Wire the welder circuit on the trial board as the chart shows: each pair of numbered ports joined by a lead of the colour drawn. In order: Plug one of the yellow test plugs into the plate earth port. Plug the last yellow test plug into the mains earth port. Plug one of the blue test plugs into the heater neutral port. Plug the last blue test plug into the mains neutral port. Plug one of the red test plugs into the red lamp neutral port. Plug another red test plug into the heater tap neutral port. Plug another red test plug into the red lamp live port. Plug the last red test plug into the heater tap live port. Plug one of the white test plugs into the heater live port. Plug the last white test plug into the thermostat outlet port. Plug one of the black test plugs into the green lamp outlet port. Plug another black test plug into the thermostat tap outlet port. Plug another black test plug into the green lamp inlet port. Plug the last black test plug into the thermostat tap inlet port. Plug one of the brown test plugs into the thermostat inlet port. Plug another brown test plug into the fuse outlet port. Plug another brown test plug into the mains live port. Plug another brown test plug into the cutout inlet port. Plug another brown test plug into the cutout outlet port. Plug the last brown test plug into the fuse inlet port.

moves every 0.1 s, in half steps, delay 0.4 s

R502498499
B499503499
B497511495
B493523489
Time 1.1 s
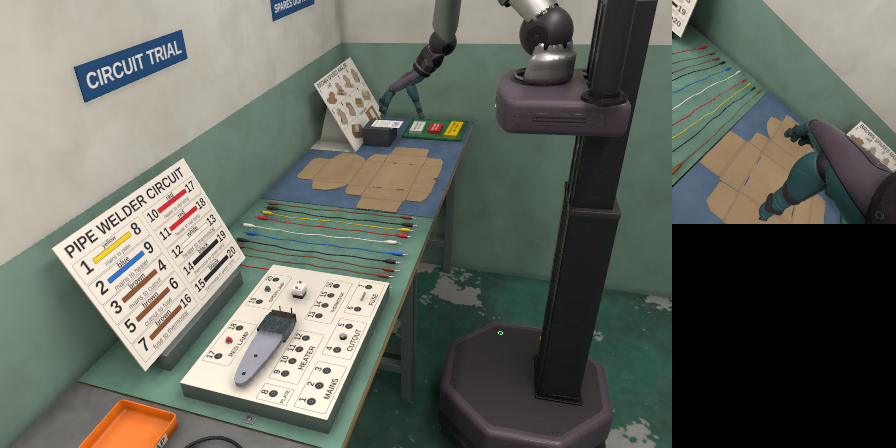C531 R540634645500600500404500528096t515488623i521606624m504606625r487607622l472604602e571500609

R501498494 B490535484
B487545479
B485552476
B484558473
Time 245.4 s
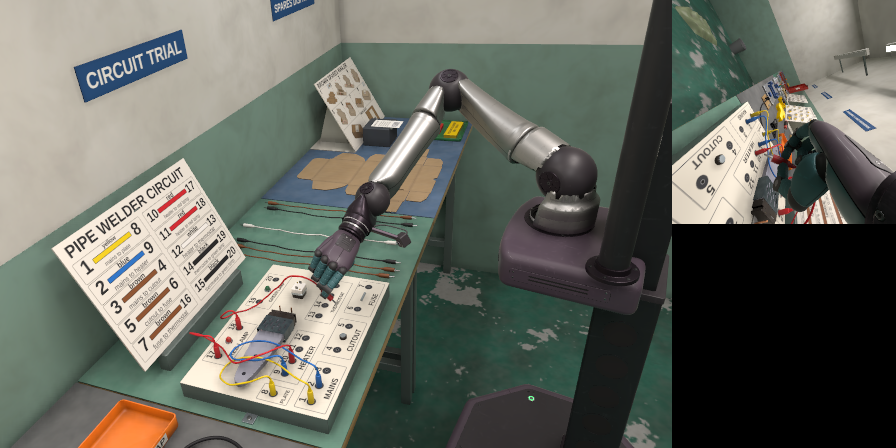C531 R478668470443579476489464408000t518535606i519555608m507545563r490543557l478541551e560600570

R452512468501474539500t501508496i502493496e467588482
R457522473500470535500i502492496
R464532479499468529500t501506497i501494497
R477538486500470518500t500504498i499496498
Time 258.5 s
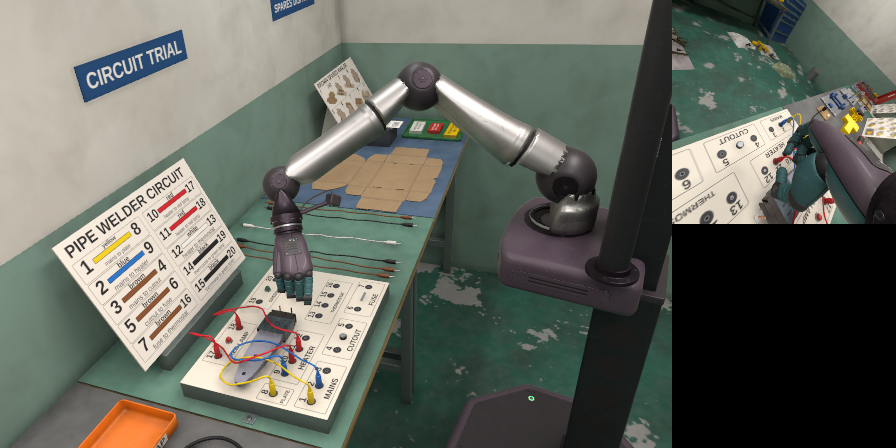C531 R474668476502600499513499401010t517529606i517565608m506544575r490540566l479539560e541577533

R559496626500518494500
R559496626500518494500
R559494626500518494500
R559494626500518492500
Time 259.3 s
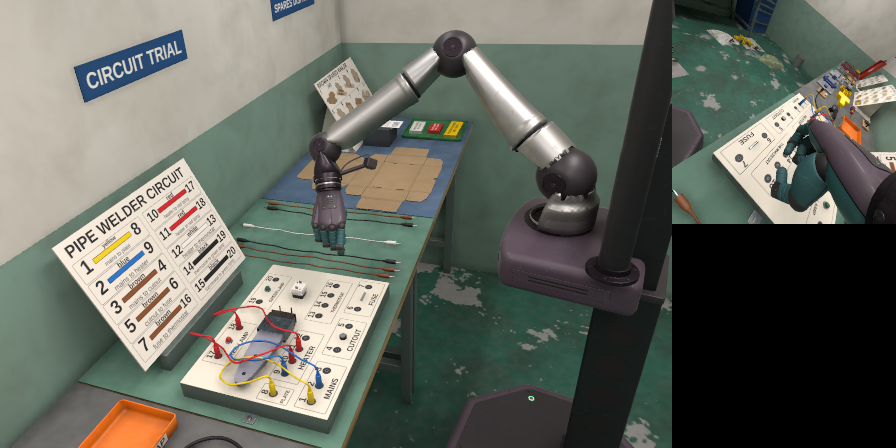C531 R494667518509600497492498400010t517529606i517565608m506544575r490540566l479539560e563569553

R557496626500518494500e543500527
R558500624501518494500
R555514617501518494500
R554534606500514494500
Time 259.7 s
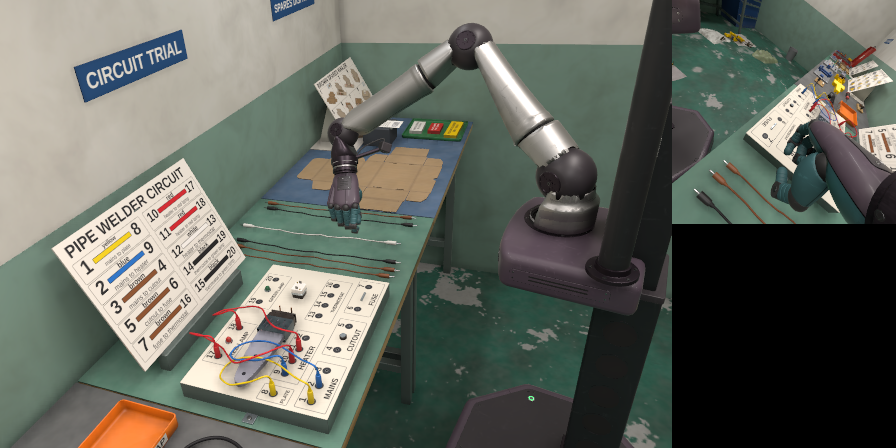C531 R503666539512599496481499402010t517529606i517565608m506544575r490540566l479539560e572568559

R544560587499510496500
R537582565500508498500
R527598542
R522602528
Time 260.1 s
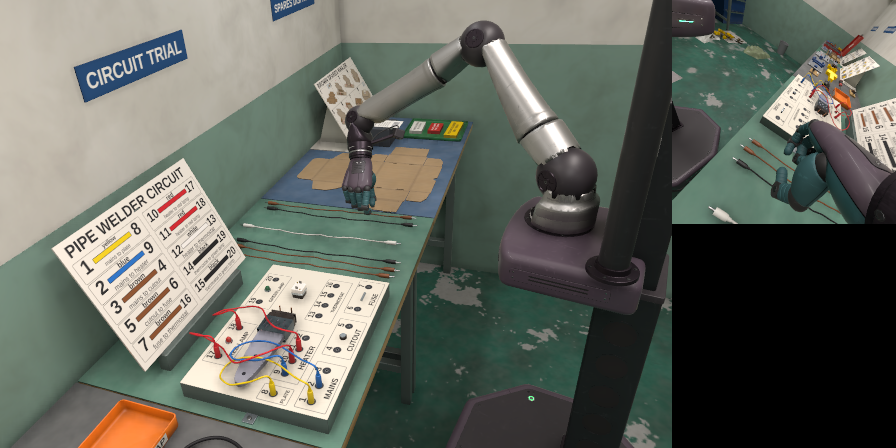C531 R513667559515599495471499404010t517529606i517565608m506544575r490540566l479539560e578570564

R517590516
R512570509
R507542506
hold
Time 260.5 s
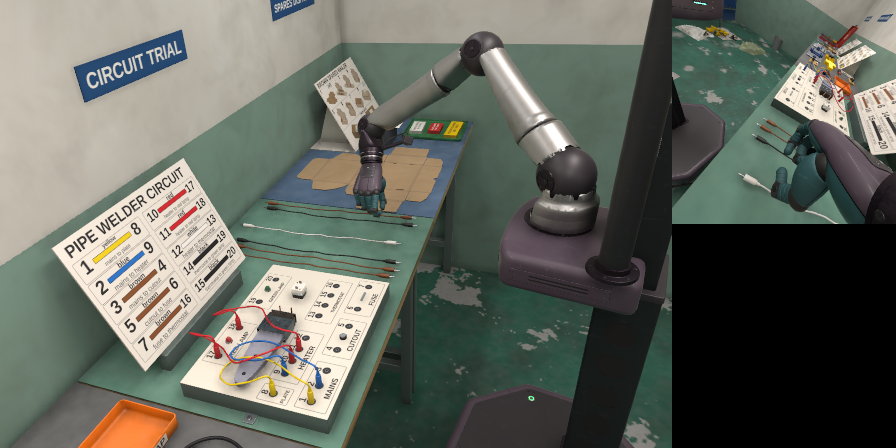C531 R518681570516598494467499406010t517529606i517565608m506544575r490540566l479539560e578579570

hold
hold
R500500498
hold
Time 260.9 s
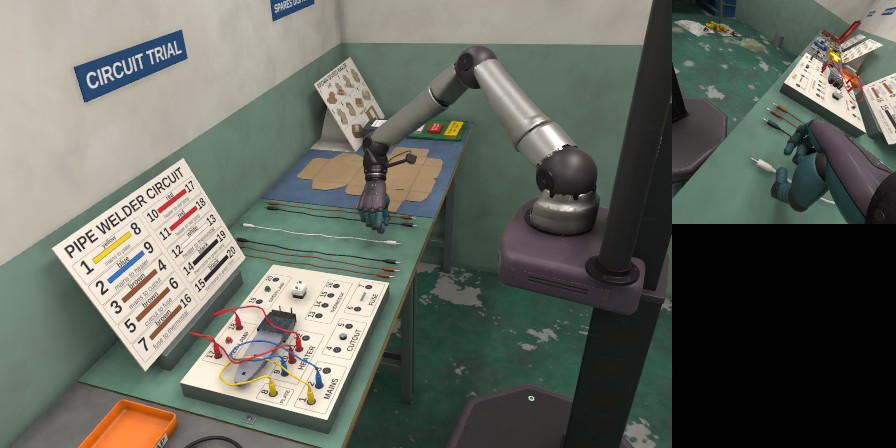C531 R520692572516598494467500406010t517529606i517565608m506544575r490540566l479539560e577585573

hold
hold
R501498496
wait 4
R505508495498500493500
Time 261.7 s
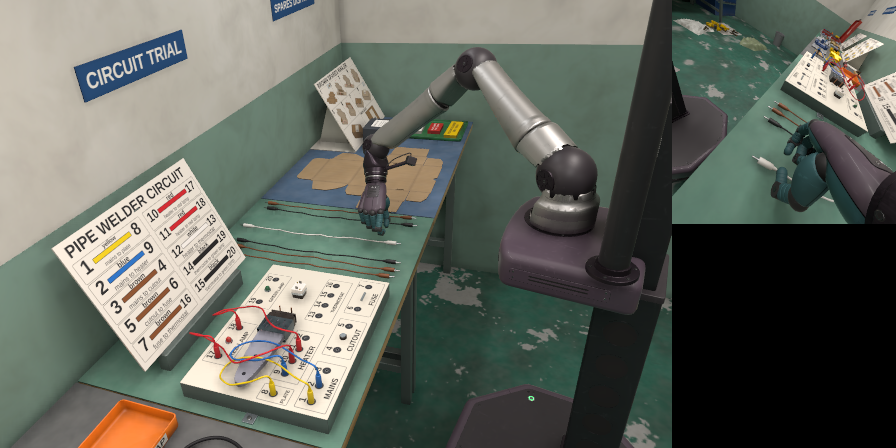C531 R520693572516599494467500406010t517529606i517565608m506544575r490540566l479539560e577585573

R510520492496500484500
R516534487492500475500
R518542486490500473500
R517544490493500480500
R510540494495500486500
